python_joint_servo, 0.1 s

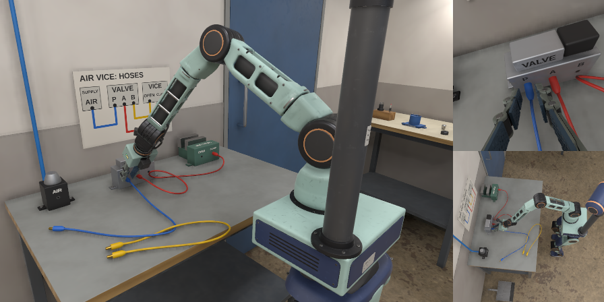R joints -7 53 11 91 70 -17 115, 741 143 65, 67 0 -74, 0 -100 0, 28. Torso joints 424. Base. Camera -303 623 540, 69 -65 -32, -68 -73 1
arm.servo_j([-0.130, 0.918, 0.191, 1.592, 1.225, -0.291, 2.010])
arm.gripper.move(0.028)
torso.move(0.424)
base.move(0.000, 0.000, 0.000)

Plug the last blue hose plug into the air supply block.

arm.servo_j([-0.117, 0.831, 0.209, 1.674, 1.198, -0.258, 1.994])
